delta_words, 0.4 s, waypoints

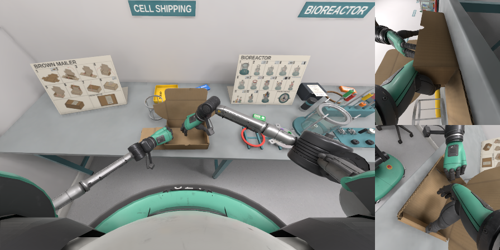R 42 572 348, 26 96 11, -97 26 -1, 96, tips 14 -12 123, 21 100 126, 3 99 125, -12 100 122, -27 96 106. L -110 611 374, 1 60 80, -96 23 -16, 0, tips 8 -38 124, 17 -48 124, 7 -45 62, -10 -43 56, -22 -41 51. Base. Head 0 54. Camera 640, 0 82 57, 100 0 0

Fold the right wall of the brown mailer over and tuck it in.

R right 6 down 18 near 1 tipnear 1 tipleft 3 close 16t508528504i500500500m500500500r500500500l499503498 L left 3 down 18 near 3 tipaway 3 cw 1 open 1t510469486i506526484m500500501r500500500l500500500 B500500500
